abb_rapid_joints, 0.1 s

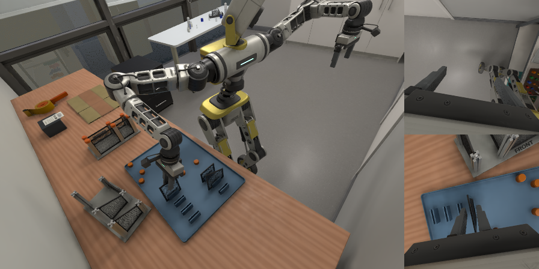R joints 62 113 -83 126 -113 72 104, 235 -531 917, 4 -34 -94, -99 -12 0, 22. L joints 39 103 -24 116 106 -99 21, 300 431 1069, 0 0 -100, 0 -100 0, 110. Torso joints 417. Base. Camera 676 -583 1551, -63 34 -70, 58 80 -13
T_ROB_R: MoveAbsJ [62.4,113.4,-83.3,125.9,-113.2,72.3,103.7], vmax, fine, tool0;
T_ROB_R: g_MoveTo 22.2;
T_ROB_L: MoveAbsJ [38.9,102.6,-24.1,116.4,105.7,-99.2,21.2], vmax, fine, tool0;
T_ROB_L: g_MoveTo 110.0;
Set_torso [416.9];
Set_base [0.0,0.0,0.0];

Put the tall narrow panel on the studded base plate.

T_ROB_R: g_MoveTo 0.2;
